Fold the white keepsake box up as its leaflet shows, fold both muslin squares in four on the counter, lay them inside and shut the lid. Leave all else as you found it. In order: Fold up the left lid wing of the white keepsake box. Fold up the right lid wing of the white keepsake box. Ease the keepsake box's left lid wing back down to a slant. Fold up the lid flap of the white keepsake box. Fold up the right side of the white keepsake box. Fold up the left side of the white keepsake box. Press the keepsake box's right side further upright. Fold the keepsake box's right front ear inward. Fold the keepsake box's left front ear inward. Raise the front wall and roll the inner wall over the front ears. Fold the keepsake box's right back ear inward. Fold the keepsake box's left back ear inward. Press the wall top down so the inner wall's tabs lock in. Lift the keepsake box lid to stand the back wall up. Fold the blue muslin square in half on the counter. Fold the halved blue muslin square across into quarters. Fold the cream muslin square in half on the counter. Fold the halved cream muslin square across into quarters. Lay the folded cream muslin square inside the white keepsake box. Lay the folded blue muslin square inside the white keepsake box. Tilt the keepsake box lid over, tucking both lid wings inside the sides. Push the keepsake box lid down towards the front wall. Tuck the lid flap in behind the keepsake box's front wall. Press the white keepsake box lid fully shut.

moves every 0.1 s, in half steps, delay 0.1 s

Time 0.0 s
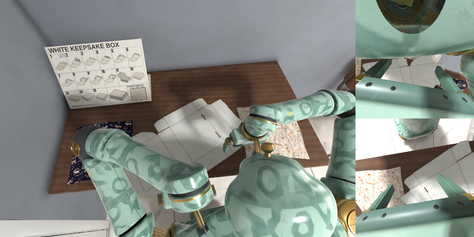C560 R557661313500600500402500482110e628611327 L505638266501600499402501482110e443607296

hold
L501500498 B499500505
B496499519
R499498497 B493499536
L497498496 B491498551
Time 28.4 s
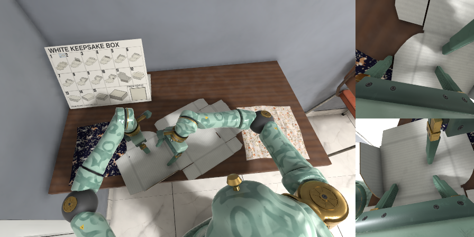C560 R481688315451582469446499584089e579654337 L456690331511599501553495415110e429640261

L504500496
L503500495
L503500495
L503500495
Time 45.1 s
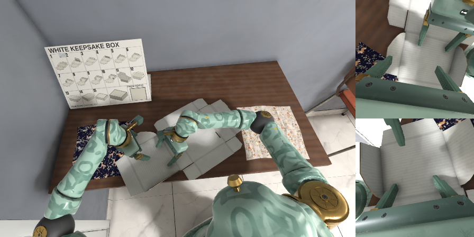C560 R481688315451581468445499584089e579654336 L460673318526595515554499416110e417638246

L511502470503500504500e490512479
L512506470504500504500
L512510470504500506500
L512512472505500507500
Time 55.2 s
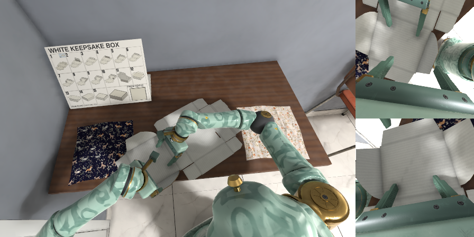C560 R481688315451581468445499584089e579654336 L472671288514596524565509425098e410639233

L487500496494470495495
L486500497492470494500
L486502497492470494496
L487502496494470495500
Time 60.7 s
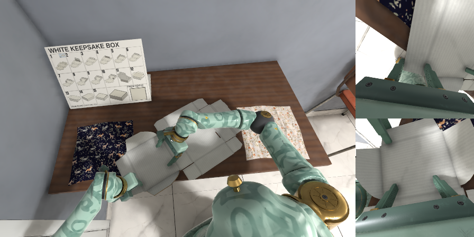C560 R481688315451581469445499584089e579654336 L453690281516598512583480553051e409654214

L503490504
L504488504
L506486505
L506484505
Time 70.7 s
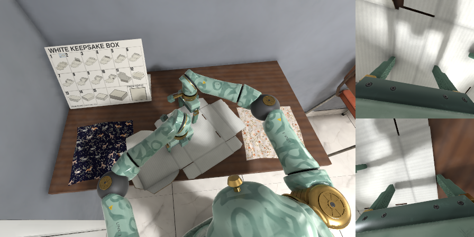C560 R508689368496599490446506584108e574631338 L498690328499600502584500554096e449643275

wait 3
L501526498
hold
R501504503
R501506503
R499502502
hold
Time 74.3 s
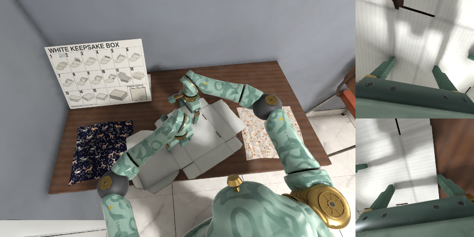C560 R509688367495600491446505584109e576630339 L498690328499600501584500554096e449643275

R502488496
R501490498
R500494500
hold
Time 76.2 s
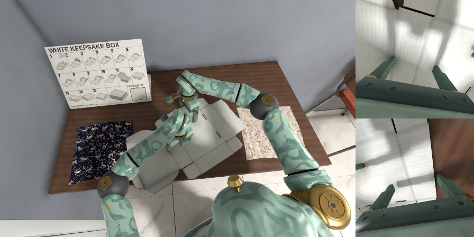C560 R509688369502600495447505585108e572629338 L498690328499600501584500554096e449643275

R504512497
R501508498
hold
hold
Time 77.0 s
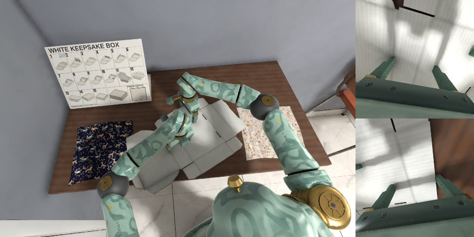C560 R509689369501600497447504585104e573630338 L498690328499600501584500554096e449643275

hold
R500506500498500499497
R500506500498500499500
R501506498496500498497
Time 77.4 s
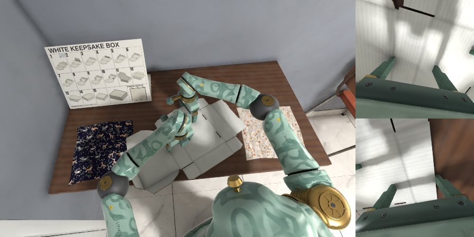C560 R509689369501600497447503585099e573630338 L498690328499600501584500554096e449643275

hold
R502504496496500498497
hold
hold
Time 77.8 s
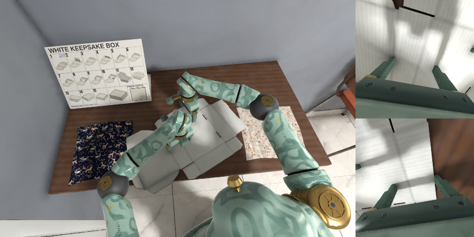C560 R509689369501600497447504585095e572630338 L499690328499600501584500553096e449643275

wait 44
R503502495
R503498495
hold
hold
hold
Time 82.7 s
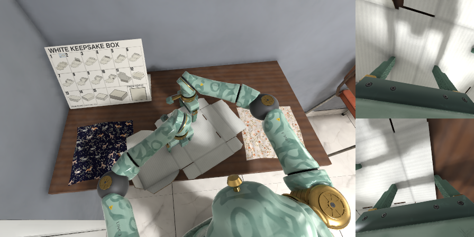C560 R509689369501600496447504585095e572629338 L499690328500600501585500553096e449643275

hold
R501498494
R503496495
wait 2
R500500496
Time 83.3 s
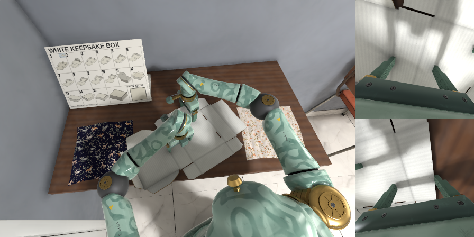C560 R509688369501600496447504585095e572629338 L499690328500600501585500553096e449643275

hold
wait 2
R501498494
R501496494
R501496494
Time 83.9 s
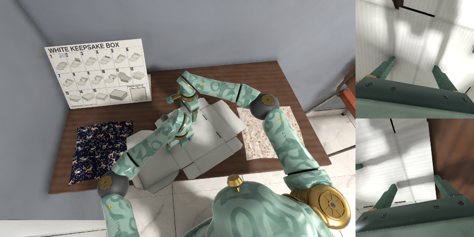C560 R509688369502600496448504585095e572629338 L499690328500600501585500553096e449643275

hold
hold
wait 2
R501496494
R501494494
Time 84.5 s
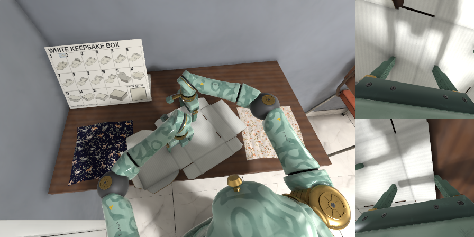C560 R509688369502600496448504585095e572628338 L499690328500600501585500553096e449643275

hold
R501498494
hold
hold
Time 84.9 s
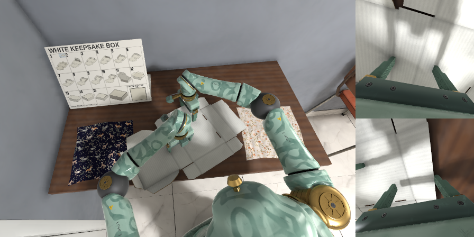C560 R510687369502600496448504585095e573628338 L499690328500600501585500553096e449643275

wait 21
R501496494
R501492494
R502490492 L498526499499498502500
R504488493
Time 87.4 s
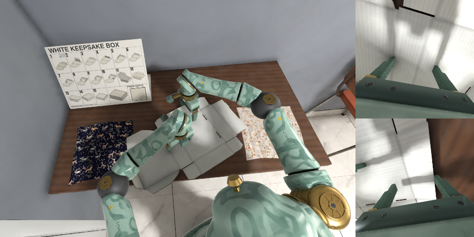C560 R510686369502600496448504585095e573627338 L499690328500600501585500553096e449643275

R504488491
R504488491
R503488490
R504488488
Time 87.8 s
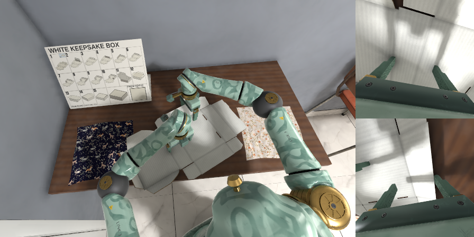C560 R510683368502600496447504585095e574626338 L499690328500600501585500553096e449643275

R505488489
R506488487
R506488487
R506490487
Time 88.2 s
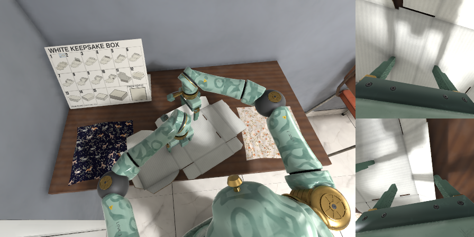C560 R511680367501600497447504585095e575624339 L499690328500600501585500553096e449643275

hold
hold
hold
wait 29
R503498495
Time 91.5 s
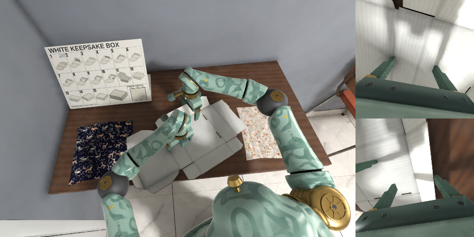C560 R512679366501600496447504585095e576623339 L499690328500600501585500553096e449643275

R504494491496502500500
R506492487496502504500
R509492482495502506500
R512496479492500507500
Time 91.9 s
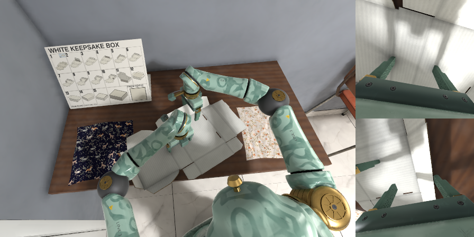C560 R512678365500600496448504585094e578623339 L499690328500600501585500553096e449643275

R512502479488500510500
R513506478488500510500
R513506478488502510500
R513504478490502511500
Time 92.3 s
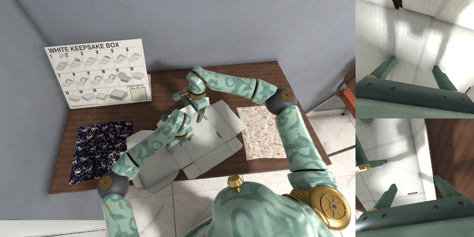C560 R514677361492599491448504585094e586624340 L499690328500600501585500553096e449643275

R512504479490500511500
R512504479490500511500
R512504481489502513500
R512504481489502513500
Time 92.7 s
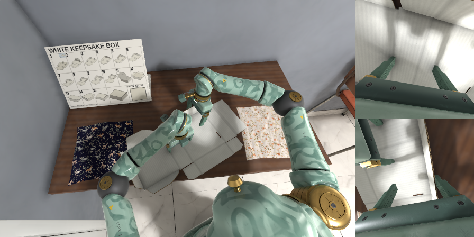C560 R517677357484598486448504585094e593628340 L499690328500600501585500553096e449643275

R512504479490500511500
R512506479491500509500
R512508481492500507500
R512512481492500507500
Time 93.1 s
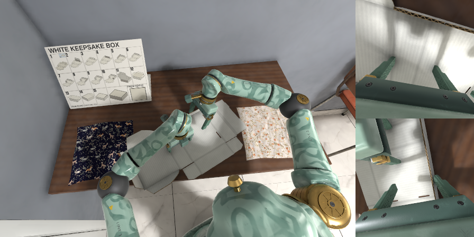C560 R519677353475595481448504585094e600631340 L499690328500600501585500553096e449643275

R511514483495502506500
R511518483496502504500
R509520487
R507518490
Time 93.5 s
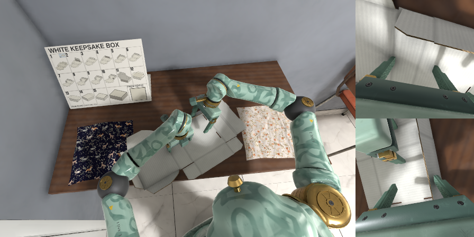C560 R521680349470593478448504586094e606635339 L499690328500600501585500553096e449643275

R506516492496500498500
R506516492
hold
hold
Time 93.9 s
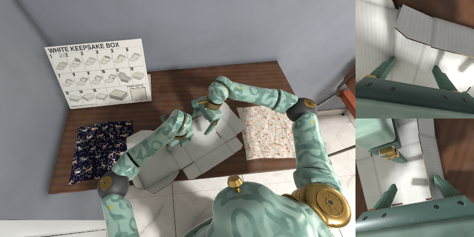C560 R522681348469593479448502586095e608636338 L499690328500600501585500553096e449643275

hold
hold
hold
hold
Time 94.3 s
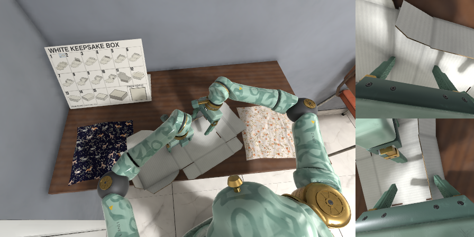C560 R522681348469593479448502586095e608636338 L499690328500600501585500553096e449643275

hold
hold
hold
R498502504
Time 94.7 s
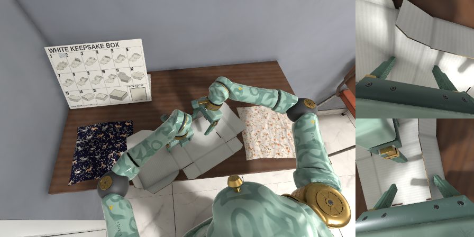C560 R522681348469593479448502586095e608636338 L499690328500600501585500553096e449643275

R495492511
R486484524
R480478535
R475478541
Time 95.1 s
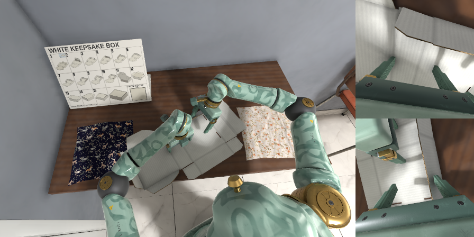C560 R521679350470593477448504585094e605634339 L499690328499600501585500553096e449643275

R474480543500500500503
R480478539501500498500
R489476532502500496507
R500474513504500496500
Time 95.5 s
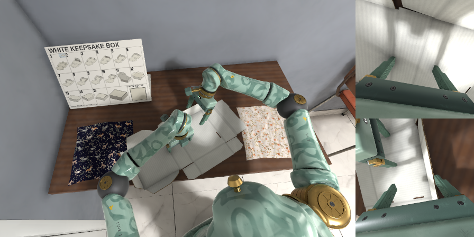C560 R516674359470593477448505585097e597631340 L499690328500600501585500553096e449643275

R514476494504500496503
R523484476504500500500
R527494464504500502500
R527500460
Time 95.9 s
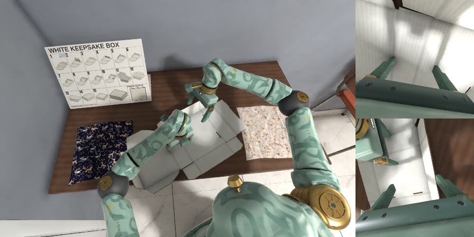C560 R518669358472594479448503585104e598627340 L499690328500600501585500553096e449643275

R525500459502500501504
R526500457504500502500
R528502458
R525508459504500497500
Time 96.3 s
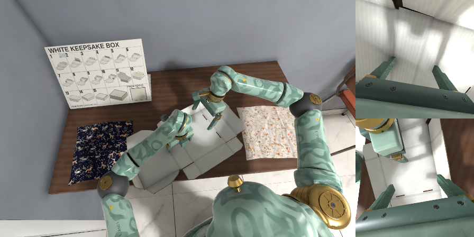C560 R524669349471594483448500586108e608628338 L499690328500600501585500553096e449643275

R523512458505500494500
R521512457507500490500
R522514460507500490500
R522516460507500490500
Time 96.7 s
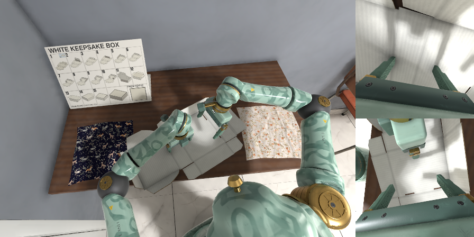C560 R529671339474596487449498586108e614629337 L499690328500600501585500553096e449643275

R523516458507500490500
R523514458507500490500
R522514460507500490500
R520514459507500490500
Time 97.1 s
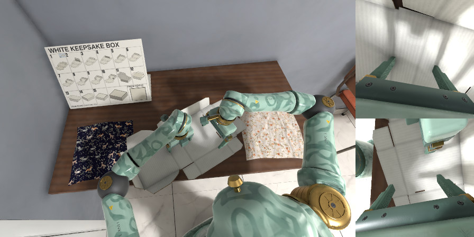C560 R534674330481598493449496586108e616628336 L499690328500600501585500553096e449643275

R520514459508500488500
R517520466507500490500
R513528473507500490500
R510538485505500489500
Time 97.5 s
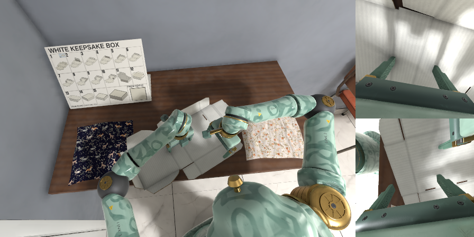C560 R539677322488599499449494586108e616628336 L499690328499600501585500553096e449643275

R502544496505500489500
R499542502504500491500
R499530502503500495500
R499516502
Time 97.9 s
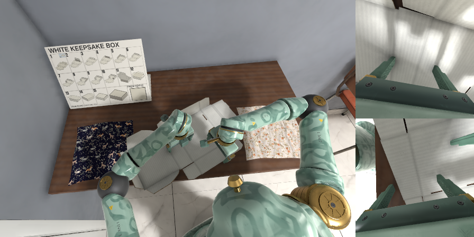C560 R540685320495600504448494585108e611630338 L499690328500600501585500553096e449643275

hold
hold
hold
R499502502
R499506502
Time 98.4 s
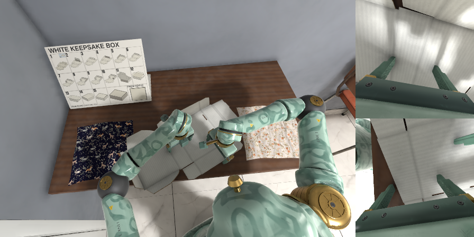C560 R540687320496600504448494585108e611631338 L499690328500600501585500553096e449643275

R499508502
R499508502
R499508502
R500508500
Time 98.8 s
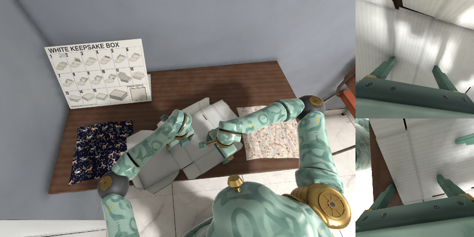C560 R540688320496600504448494585108e611631338 L499690328500600501585500553096e449643275

R500508500
R501508503
R499500502
hold
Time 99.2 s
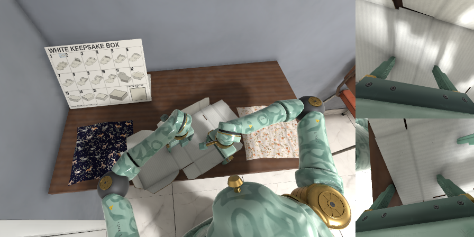C560 R540689320496600504448495585107e611632338 L499690328499600501585500553096e449643275

hold
hold
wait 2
R499504506
R496506507
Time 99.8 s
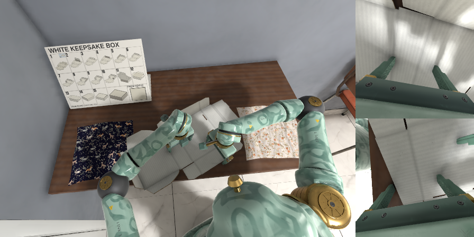C560 R539689320496600504448494585108e611632338 L499690328500600501585500553096e449643275

hold
R497504505
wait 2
R497504505502500501497
hold
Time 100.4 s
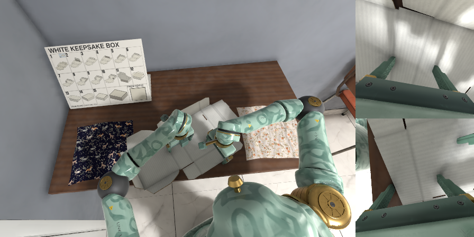C560 R539690320497600503448496586108e610632338 L499690328499600501585500553096e449643275

hold
R497504505504500502497
hold
R497504505502500501497
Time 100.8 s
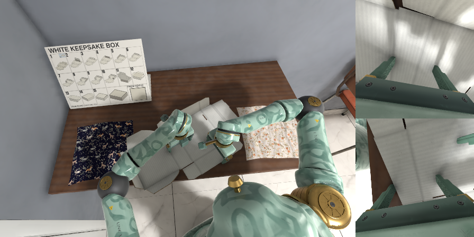C560 R539690320497600503448496586103e610632338 L499690328499600501585500553096e449643275

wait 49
R496502507
R496500507
R496498507
hold
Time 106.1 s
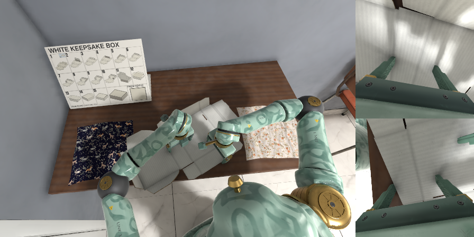C560 R540690320497600503448496586101e610632338 L499690328499600501585500553096e449643275

R496496507
hold
R496496507
R496496507
